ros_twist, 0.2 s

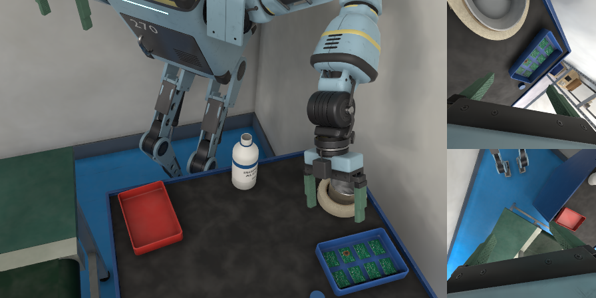R 432 14 1227, 0 0 -100, 0 100 0, 110. L 428 666 973, 42 35 -83, 23 85 48, 110. Camera 979 713 1699, -59 -33 -74, -49 87 0

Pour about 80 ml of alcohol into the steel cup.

right_twist: {linear: {x: 0.000, y: 0.000, z: 0.000}, angular: {x: 0.00, y: 0.00, z: 0.00}}
right_gripper: {position: 0.110}
left_twist: {linear: {x: 0.154, y: -0.112, z: 0.046}, angular: {x: 0.10, y: -0.65, z: -0.71}}
left_gripper: {position: 0.110}
